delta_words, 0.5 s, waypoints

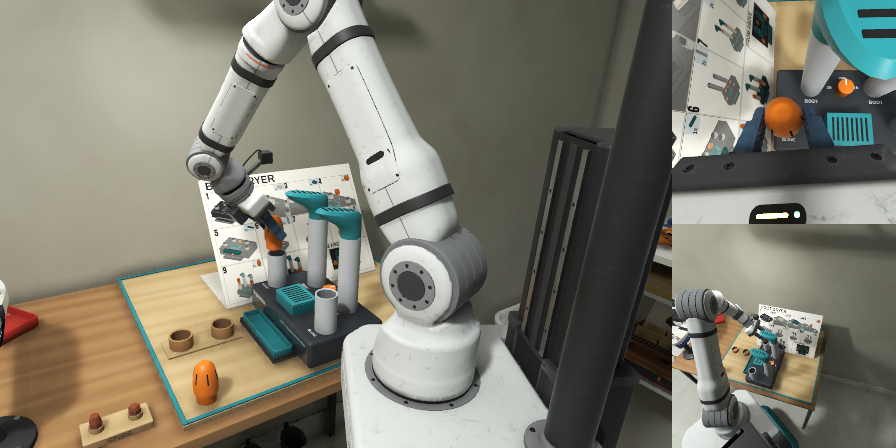R -121 375 953, 49 79 38, 62 0 -79, 40. Base. Camera 574, 1 35 94, 100 -3 0

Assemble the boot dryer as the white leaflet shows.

R right 6 down 6 tipaway 0 close 10 B500500500
